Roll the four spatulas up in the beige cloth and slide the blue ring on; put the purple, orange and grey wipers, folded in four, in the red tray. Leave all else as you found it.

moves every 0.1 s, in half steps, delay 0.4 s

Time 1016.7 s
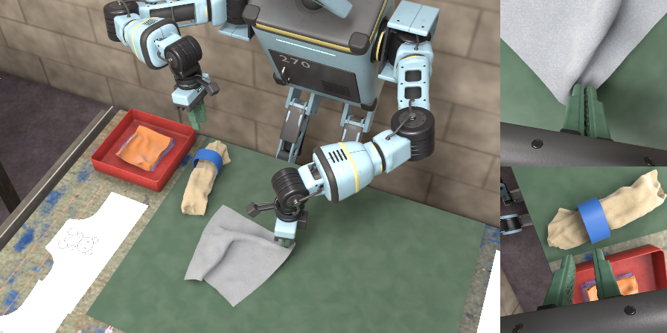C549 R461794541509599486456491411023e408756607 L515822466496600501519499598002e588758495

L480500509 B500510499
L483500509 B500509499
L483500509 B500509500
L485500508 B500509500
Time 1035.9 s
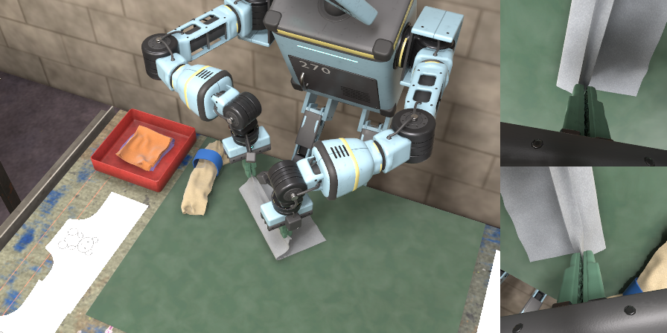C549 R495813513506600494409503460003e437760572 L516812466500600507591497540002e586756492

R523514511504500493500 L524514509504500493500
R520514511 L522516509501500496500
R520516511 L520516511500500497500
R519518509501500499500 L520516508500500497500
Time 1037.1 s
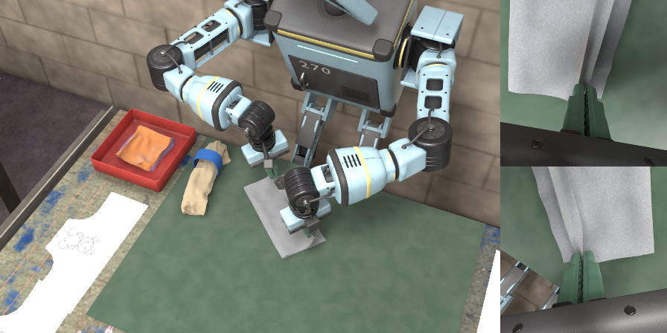C549 R509822520517599501410516460003e440767569 L530822472513598512590484540002e596760489

hold
hold
hold
hold
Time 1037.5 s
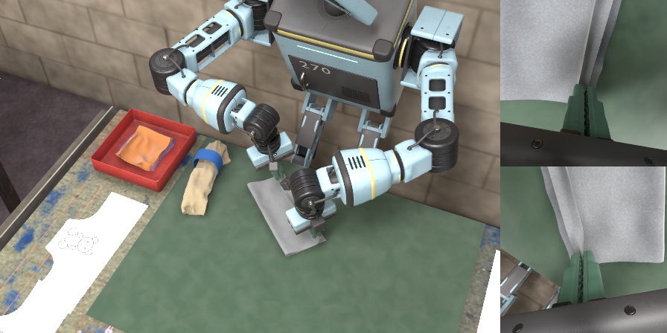C549 R512825521518598502410518461003e441770568 L533824474514598512590483540002e600760488

L499500499
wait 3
R497504500 L499504499
R496508499 L496508499
R496510499 L496510499
R496510499 L497508497
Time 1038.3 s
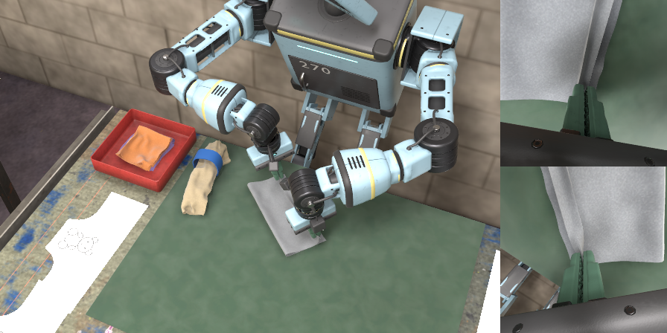C549 R512825521518598502410518460003e441770568 L533824474514598512590483540002e600760488

R496508499 L494506497
R496508499 L494506497
R494506500 L494506497
R493506499 L494504497
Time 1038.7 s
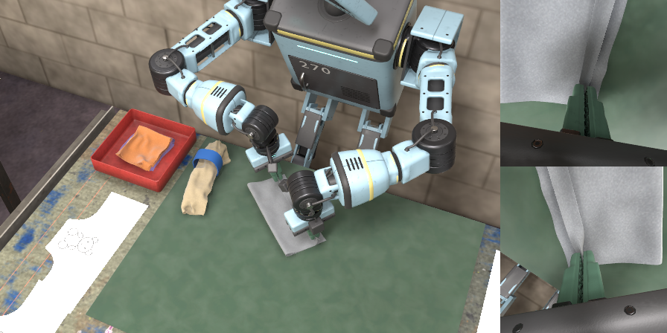C549 R512826521518598502410518460003e441770568 L532826473514598512590483540002e599761488

hold
hold
hold
R500504500500500503514 L501500499500500500507
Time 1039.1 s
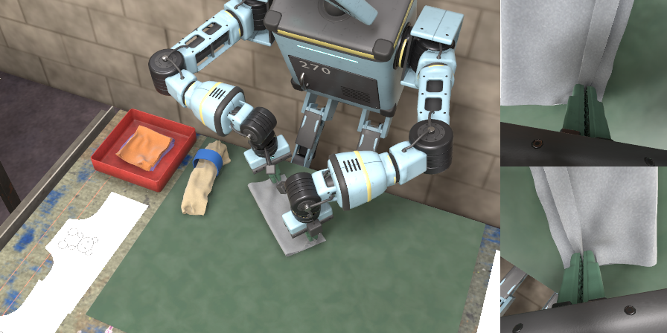C549 R511827520519598502410518461003e440771568 L531826473514598512590483540002e597762489

R501504501500500503510 L503500500500500500510
R504502501 L504500501
R506500503 L503500503500500500504
R506498503500498500504 L503500503
R504500501500500500508 L504500501500500500505
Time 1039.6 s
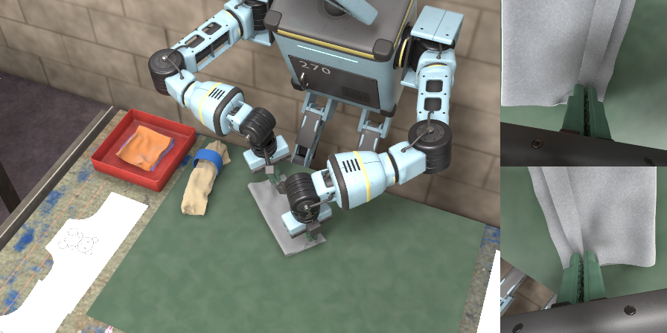C549 R510827520518598502410518461011e440771568 L531827473514598512590483540008e597762489

R504500501 L504500501
R504500501500500500505 L506500503500500500504
R504500501 L506500503
R504500501500500500505 L504500501500500500505
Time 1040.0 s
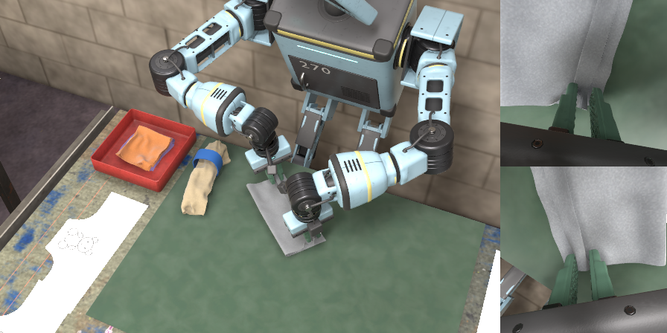C549 R511828521518598502410517460017e441771568 L532827473514598512590483540016e598762489

R506500503 L504500501
R506498503 L504500501
R501488501499500501500 L503490503
R500478500 L501480501500500503500
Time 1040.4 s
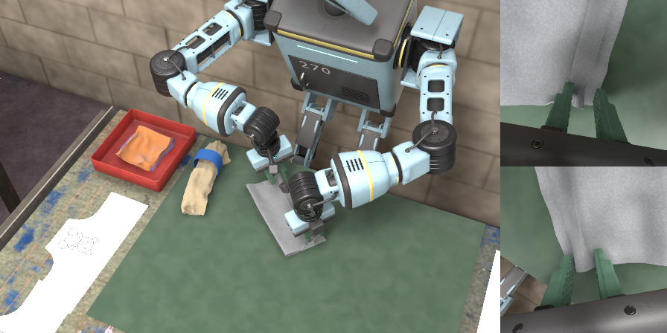C549 R512828521518598502410517460026e441771568 L533827474514598512590483540025e599762488

R500476500499500504500 L500476500499500504500
R500476500499500504503 L500476500497500503503
R500474500499500504500 L500474500497500503500
R500476500499500504500 L500476500499500504500
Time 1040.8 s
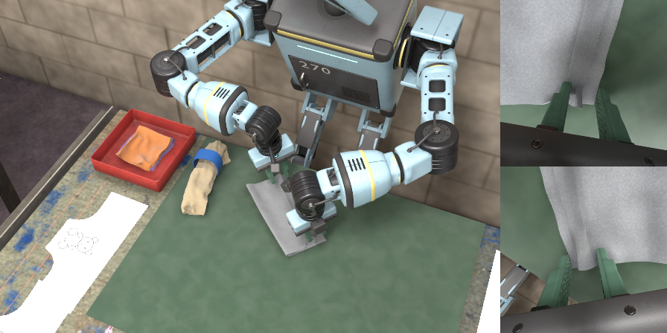C549 R513826521517598502410517460031e442770567 L534826474514598512590483540030e600762488

R501476501497500503500 L500476500499500504500
R500476500499500504500 L500478500499500504500e513480501
R500486500 L500486500e507486501
hold
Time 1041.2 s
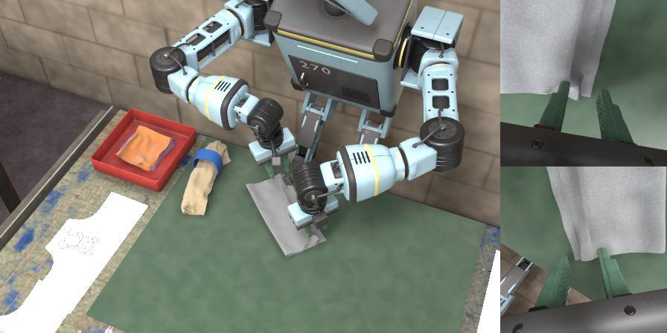C549 R513821521514599501409514460034e442767566 L534820474511599510590486540033e603759488

L500502500500500500500
hold
R499500499499498499503 L500498500500498500503
R491498489497486500500 L502498507499488501500
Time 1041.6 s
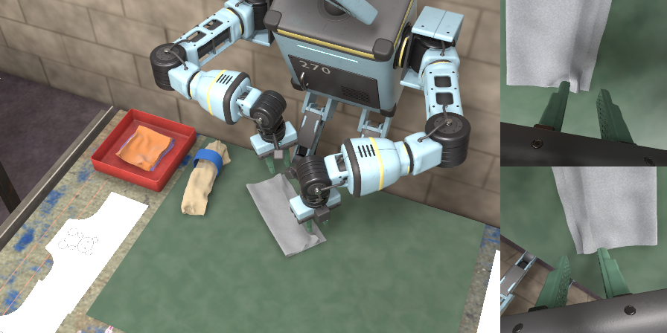C549 R513816522512599500409511460034e443764566 L534815474508599509591489540033e605756488

R485496478497476500500 L502498516499476501500
R485496475497472500500 L503498517500472503500
R484498476496472502504 L503496517499470504505
R482498475496472502500e504492496 L505496518499470501500
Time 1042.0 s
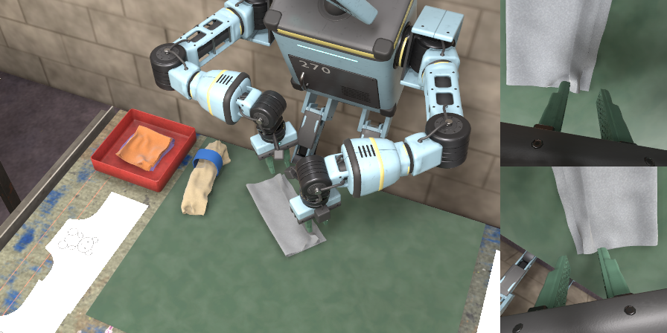C549 R513816521512599500409511459037e443764566 L534816474508599509591489541036e605756488

R484496474496470502503 L505496518499472501500
R484496474497470500500 L503498517500472503500
R482498475499472501500 L503498517500472503504e518490501
R484498476496472502500 L505498518499472501500
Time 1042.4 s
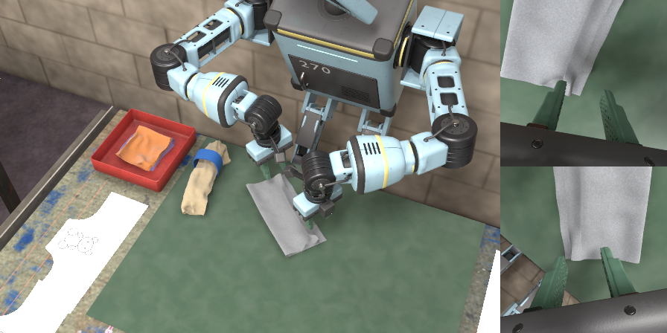C549 R510816517512599500418510444041e443764565 L534815477504599510582491556041e609756488

R485496475496472502504 L505496518497470503500
R484498474497472500500 L502496518500470503500
R484498474497472500503 L503496517500470503505
R482498475496472502500 L503498517499472501500
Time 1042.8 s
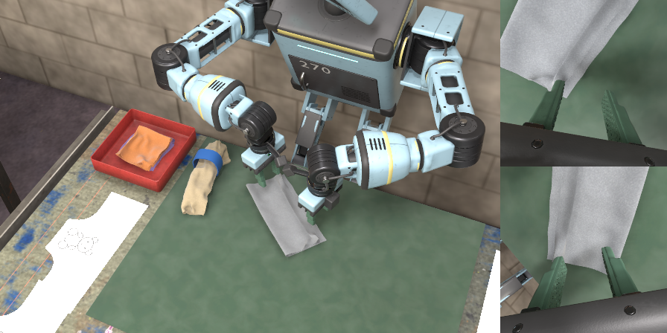C549 R506815511511599501434508425044e444763564 L535814481499600509566493575045e612755488

R485496475496472502500 L502498516499472501500
R494500478497472500500 L495502514499472501500
R501506482497472500504 L488506513499472501504
R504510484497472500500 L485508513500472500500
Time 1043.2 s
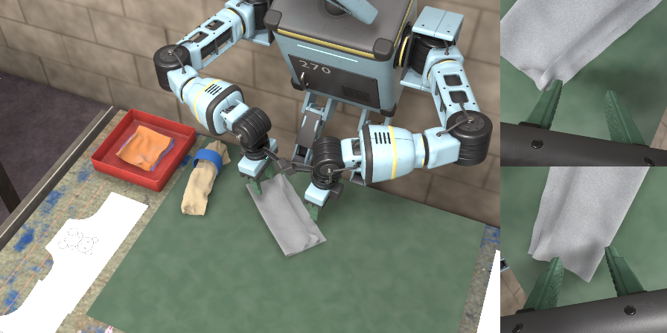C549 R502814505510599501453506412051e445763563 L536814485495600508547495588050e616754488

R505510483497470500500e515498487 L485508513499470499503e486494500
R505508483499470501500 L485508513497472500500e486492500
R506506481497472500505 L483508512497472500500e483494501
R506508481497472500500 L483508512500472500500
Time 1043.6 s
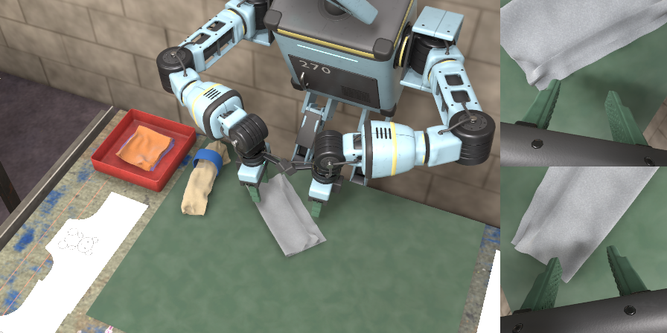C549 R500815500510600501473503404055e448764561 L535814489493600505527497596054e617754488

R505510483499472499500 L483508512500472500504
R507508484499472499500 L483508512497472500500
R505508483497472500504 L485508513497472500500
R505508483499472501500 L485508513499472499500
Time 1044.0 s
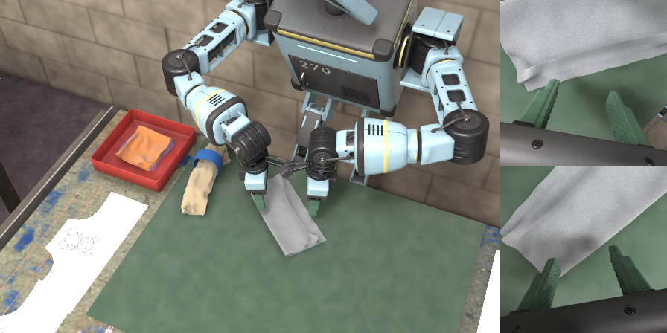C549 R502816496509600502496502400060e451764558 L532816492492600502505498600057e613753488

R505508483499472501503 L485508513500470500505
R505508483497470500500 L483508512499470501500
R504508484497474500500 L485508510497474500500
R504504490499484499500 L492504506499484499500
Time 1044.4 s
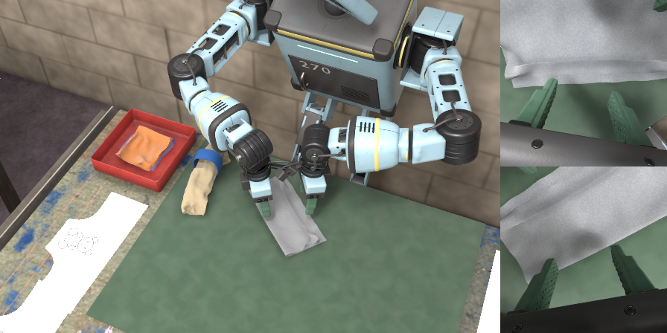C549 R503818493509600503515501401064e455765556 L528817494492600500485499599061e609753488

hold
hold
R500500500
R500502500 L500502500
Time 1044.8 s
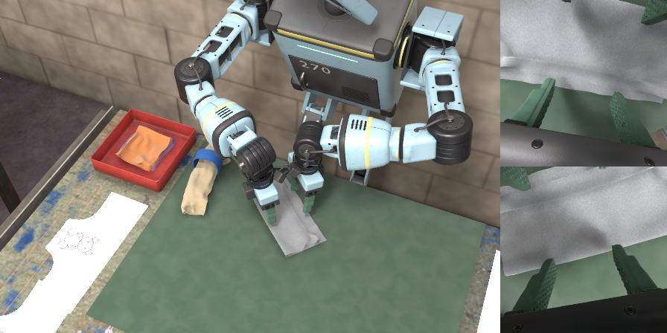C549 R504820489508600504539500408067e460766553 L524819497492600497461500592066e605754488

R501512499 L500512500
R503522497 L499522499500500503500e497506500
R504526496501500499500 L497526497
R506524497 L497524497499500501500
R504520498501500499500 L499518499499500501500
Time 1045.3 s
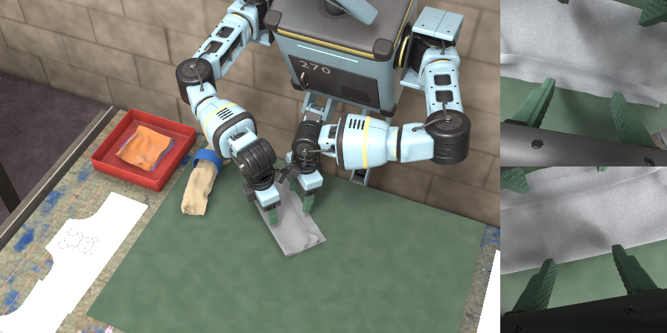C549 R504820488508600504541500409067e460766553 L524819497492600496459500591066e604754488

R500512500 L500512500
R500510500 L500510500
R500510500 L500508500
R500510500 L500508500
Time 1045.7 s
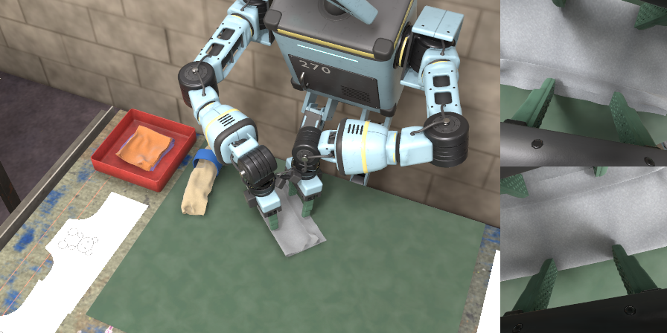C549 R505826488509599504541500409067e462769552 L524825497491600496459500591066e604756488

R500508500 L500508500
R500504500 L500506500
hold
hold
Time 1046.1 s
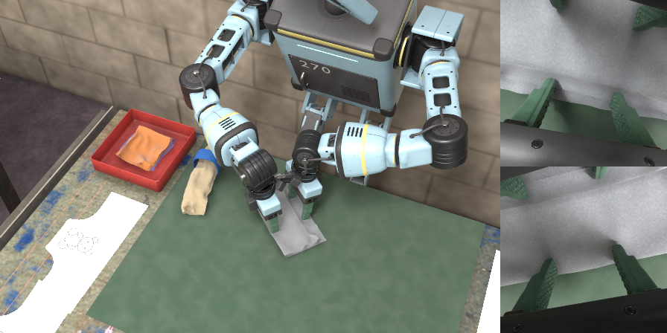C549 R505828487510599505541500409067e462771552 L524827497490599496459500591066e604757488

R500504500500500500494 L500504500500500500495
hold
L500504500501500499495
hold
R500504500500500500496 L500504500500500500495
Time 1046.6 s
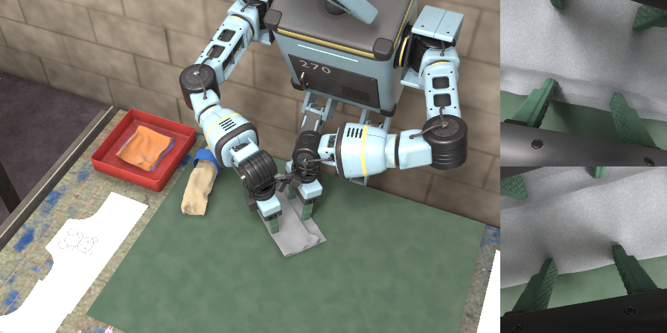C549 R505829487509599504541500409067e462771552 L524828497490599496459500591066e604758488

hold
hold
hold
R500504500501500499496 L500504500500500500496
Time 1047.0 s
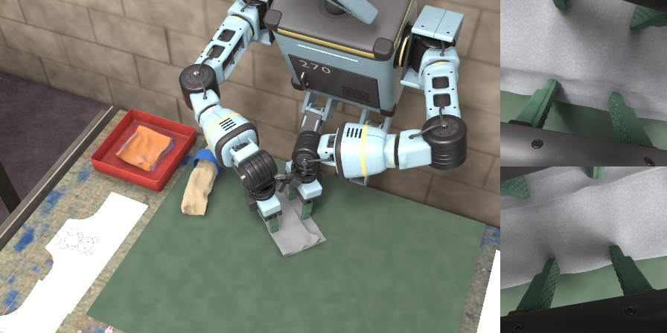C549 R505829487509599504541500409061e462771552 L524828497491599496459500591061e604758488

hold
R500504500500500500500
hold
R500504500500500500495 L501504499501500499495
hold
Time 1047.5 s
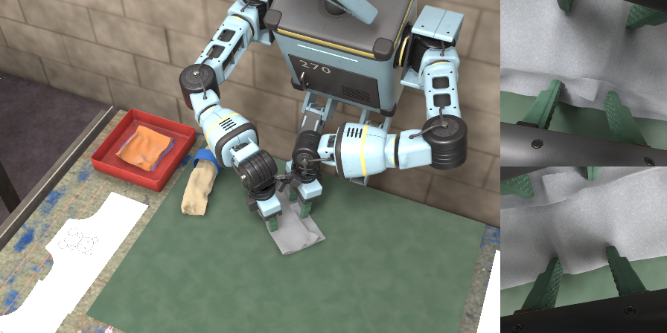C549 R505829487510599504541500409053e462771552 L524828497490599495459500591053e604758488

hold
hold
R499504499500500500496 L500504500500500500496
hold
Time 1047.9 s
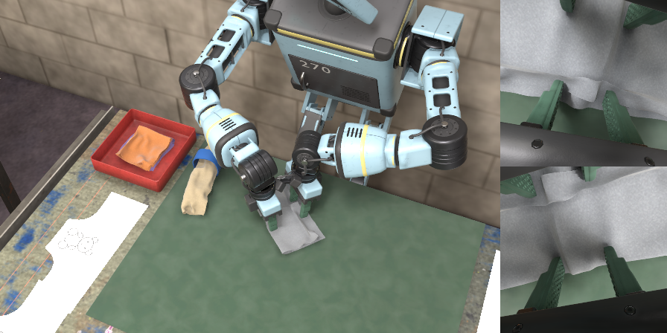C549 R505829487509599504541500409049e462771553 L524828497490599496459500591048e604758488

hold
hold
R500504500500500500495 L500504500500500500496
hold
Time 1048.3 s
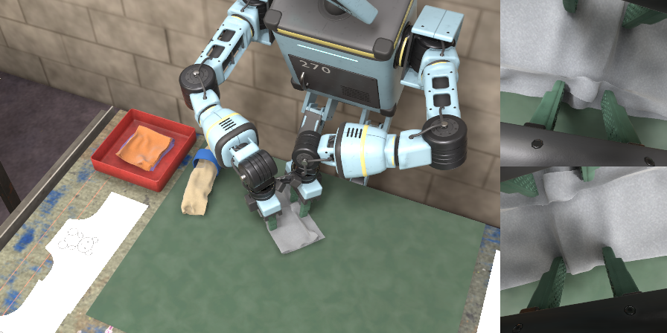C549 R505829487509599504541500409045e462771553 L524828497490599496459500591044e604758488

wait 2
R500504500501500499496 L500504500500500500495
hold
R500504500500500500500
hold
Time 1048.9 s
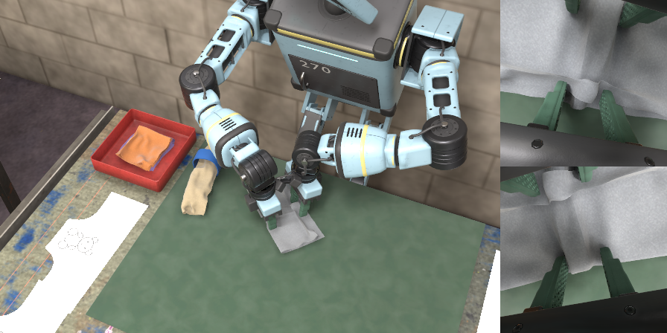C549 R505829487509599504541500409040e462771553 L524828497490599496459500591040e604758488

R499504499500500500496 L501504499501500499496
hold
hold
hold
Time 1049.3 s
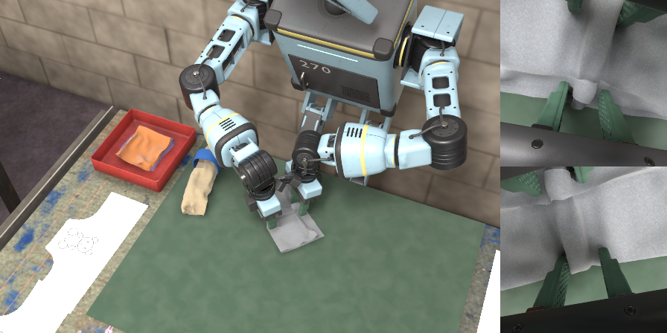C549 R505829487509599504541500409036e462771553 L523828497490599495459500591035e604758488

R500504500500500500495 L500504500500500500496
hold
hold
hold
R500504500500500500496 L501504499500500500495
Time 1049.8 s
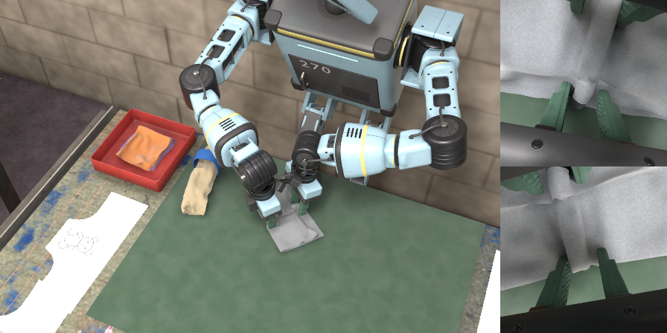C549 R505829487510599504541500409033e462771553 L524828497491599496459500591031e604758488

hold
hold
hold
hold
hold
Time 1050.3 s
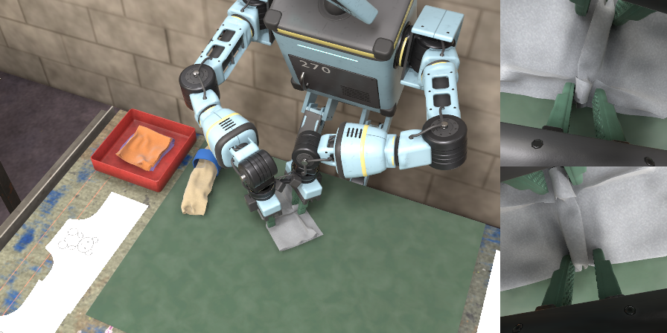C549 R505829487509599504541500409024e462771553 L524828497490599496459500591023e604758488

R500504500501500499496 L500504500500500500496
hold
R500504500500500500500
hold
R499504499500500500495 L501504499501500499496
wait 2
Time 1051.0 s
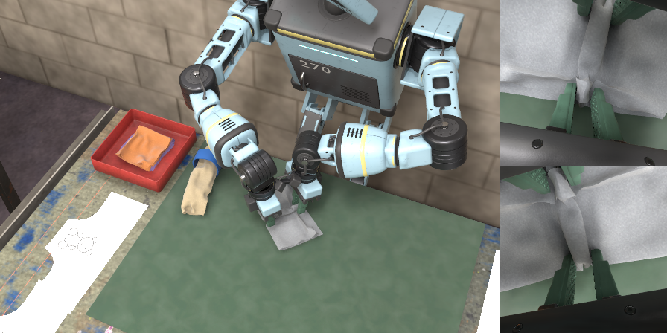C549 R505829487510599505541500409020e462771553 L523828497490599496459500591019e604758488

R500504500
R500504500500500500496e499494499 L501504501500500500495
hold
hold
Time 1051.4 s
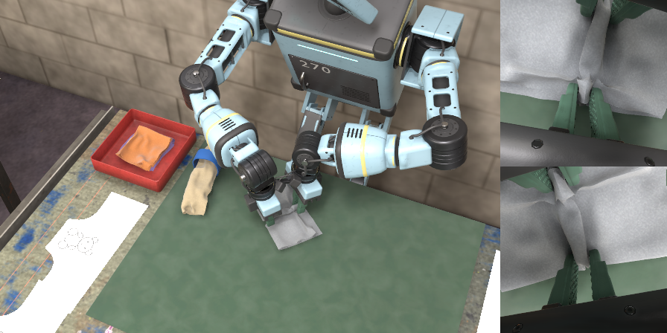C549 R505829487510599504541500409016e462771553 L524828497490599496459500591016e604758488

hold
R500504500500500500496 L500504500500500500497
L501504499500500500506
L501504499
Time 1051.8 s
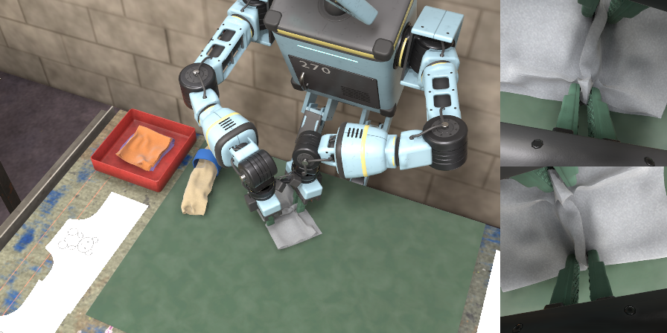C549 R505829487510599504541500409013e462770552 L524828497490599496459500591011e604758488

hold
hold
hold
R500500500 L500500500
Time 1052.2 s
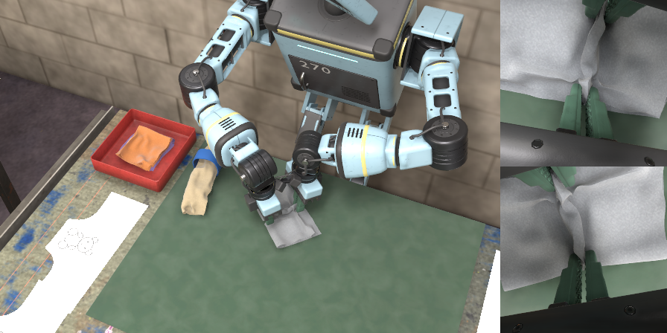C549 R505829488509599504541500409007e462770553 L524828497490599496459500591007e604758488

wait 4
R500502497500500500503 L501504499500500500503
R501502499500500500495 L504504498500500500495
R500502500500500500495 L504504498500500500495
hold
hold
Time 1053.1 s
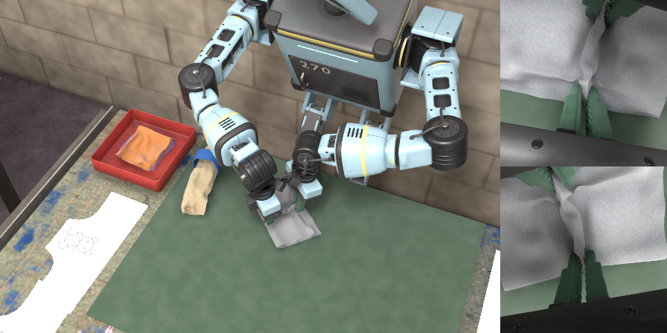C549 R505829488510599504541500409009e461770553 L524828497490599496459500591007e604758488

hold
R500502500501500501490 L501504501501500499490
hold
R500502500500500500500
hold
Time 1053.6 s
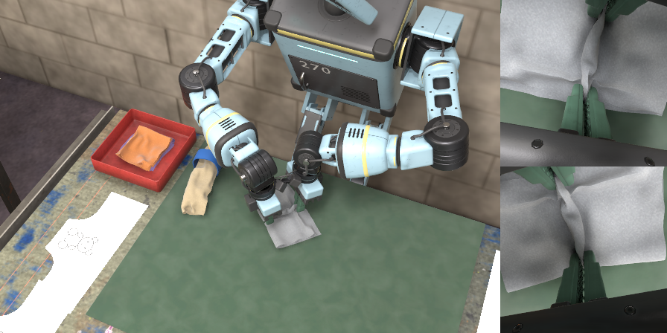C549 R505829487510599504541500409004e462770553 L524828497489599496459500591004e605758488

hold
hold
hold
R500500500 L500502500
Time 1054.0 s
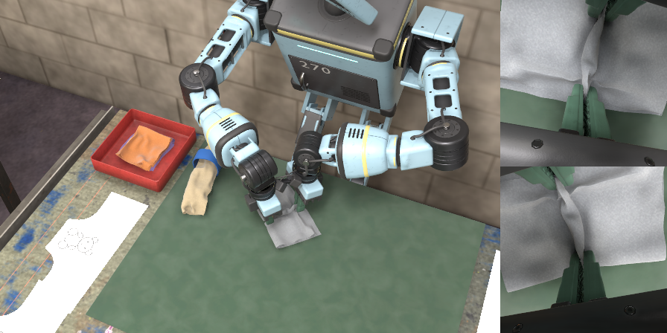C549 R505829487509599504541500409004e462770552 L524828497490599496459499591004e605758488

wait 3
R500492500 L501494501
R500482500 L501484501
R499478499 L500478500
R499478499 L500478500
R500478500 L500480500
R500478500 L500478500
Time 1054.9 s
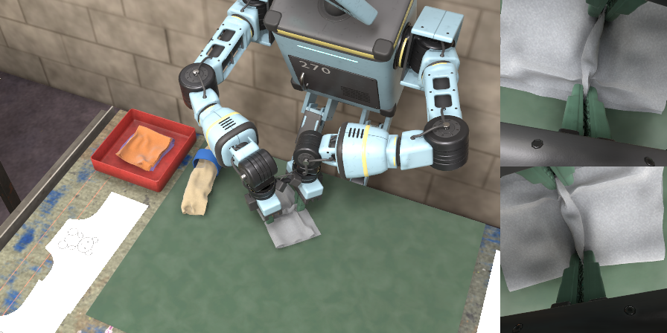C549 R505828488509599504541500409004e462770552 L524827497490599496459499591004e605758488

R500472500 L500472500
R500464500 L500464497
R499462501 L500462497499500501500
R499464501501500499500 L500462500e503476503
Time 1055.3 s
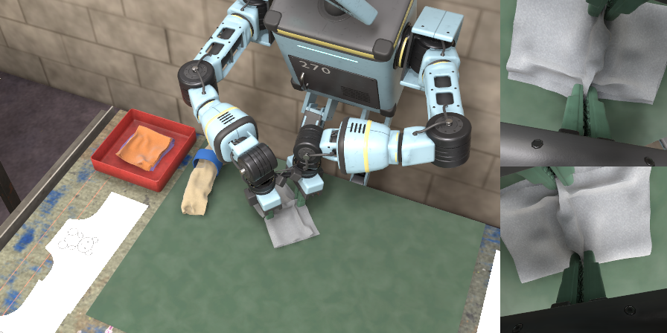C549 R505822488509599504541500409004e461768552 L524822497490599496459499591004e605756488

R500462500 L500462500e503476503
R500462500e503474497 L501464499e503478506
R500462500 L501464499
R500460500 L500460500499500501500
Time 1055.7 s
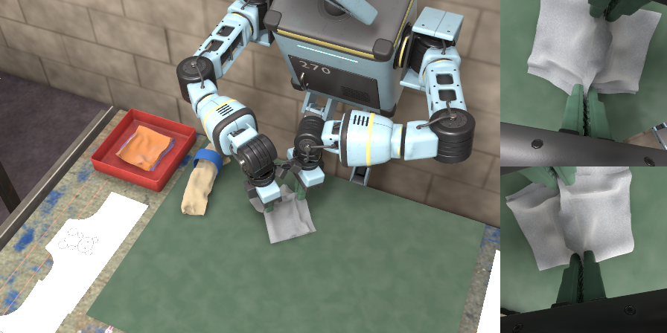C549 R505815488510599504541500409004e461764552 L524814497489599496459499591004e606753488

R500464500501500499500 L500462500
R499464501500502497500 L499464499500502500500
R492470506499510499500 L490470496497512500500
R485476510497520500500 L483478495494520500500
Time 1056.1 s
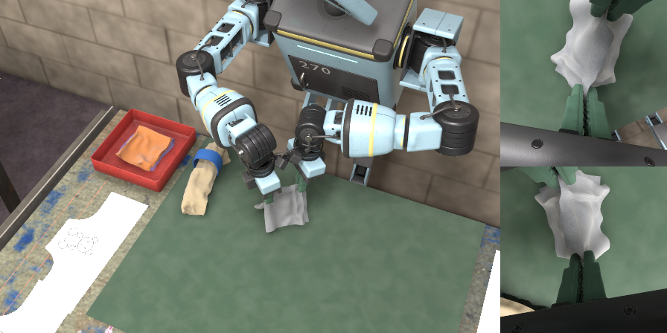C549 R505806488510599505541500409004e461759552 L524806497489599496459499591004e607747489

R482480513494524500500 L480482495494524500500
R481480512494524500500 L480480495494526500500
R481482512497524500500 L481480494494526500500
R482482513497526500500 L481480494494524500500
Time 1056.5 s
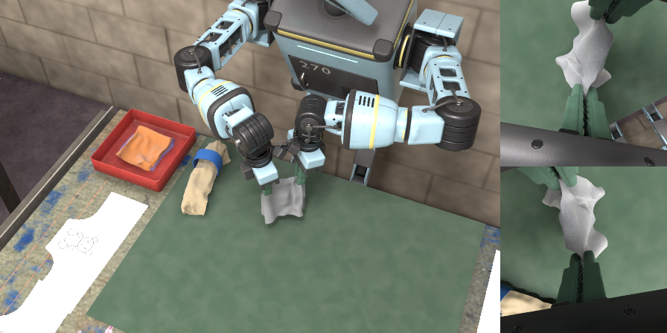C549 R504799489511599503535499406004e460756553 L523798496488599495465501594004e607744489

R482480513494526500500e474486519 L480482495494524500500
R481480512494526500500e474482522 L480480495496526502500e485488505
R481480512496526499500 L480480495496526502500
R482480513496524499500 L480480495494526500500
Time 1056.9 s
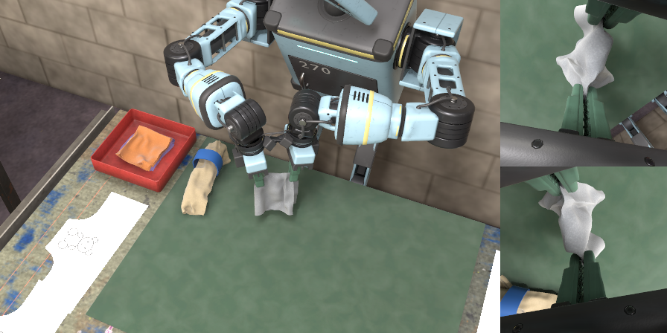C549 R500795491511599497517496402004e454754557 L519794495487599493483505598004e603743490

R482482513496524502500 L481482496494524500500
R481480512496524502500 L481480494494524500500
R482480513494526500500 L481482494494526500500
R479480513494526500500 L480480495494526500500
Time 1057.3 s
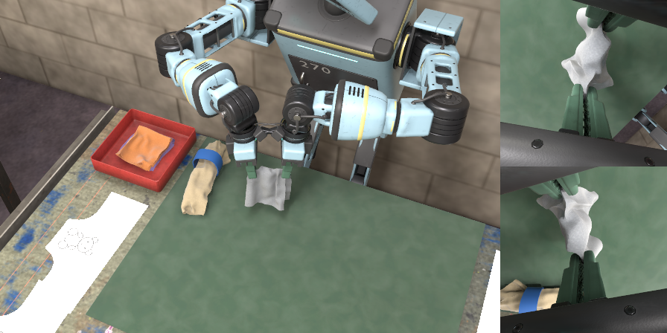C549 R496790494510599491497491400004e448751562 L514789494485599492503509600004e600741491

R479480513496524499500 L480480495494524500500
R481480512497524500500 L480480495496524502500
R481480512496526502500 L480480495496526502500
R483482512496524502500 L483482495496524499500
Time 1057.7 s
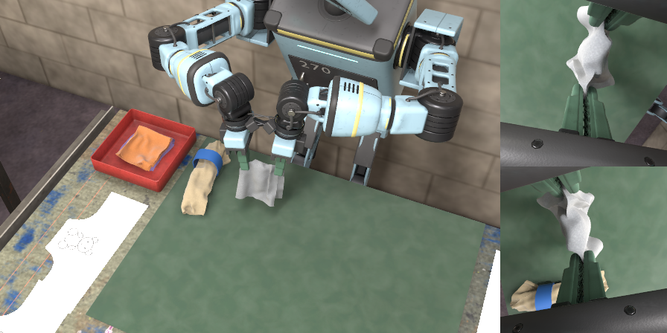C549 R491786497507599485478487403004e443749566 L510785493484598491522513597004e596740492

R489490509497514500500 L489490498496514499500e492490506
Re497492506
hold
hold
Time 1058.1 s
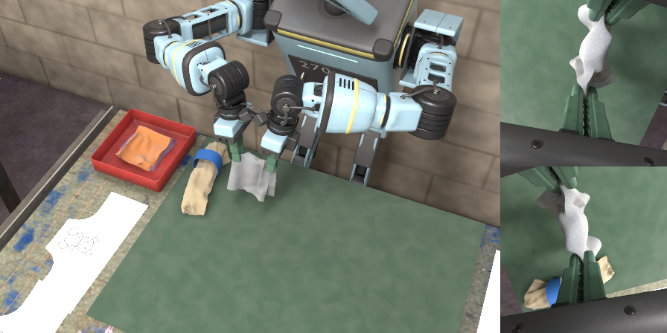C549 R487781500504598480461483410004e440747570 L506781492482598491540516590004e593739493

hold
R500500500
hold
B500498500
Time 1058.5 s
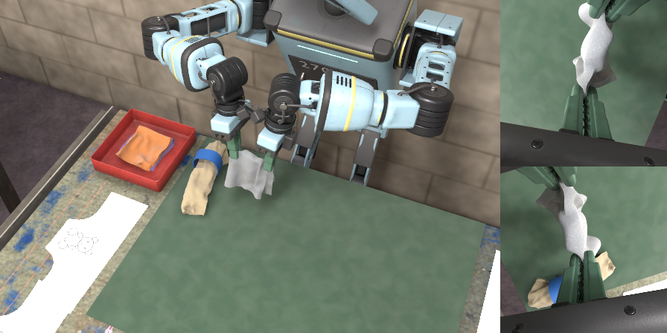C549 R486780501503598479457483411004e439745572 L505780492482598490543517589004e592738494

B500495500
B500490500
B500486500
B500482500
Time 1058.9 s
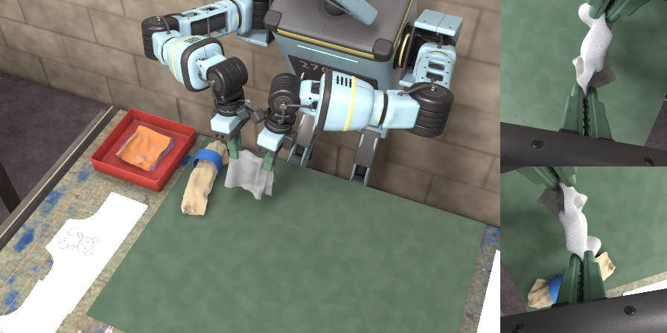C549 R486780501503598480457483411004e439745572 L505780492482598490543517589004e592738494

B500479500
B500476500
B500473500
B500470500
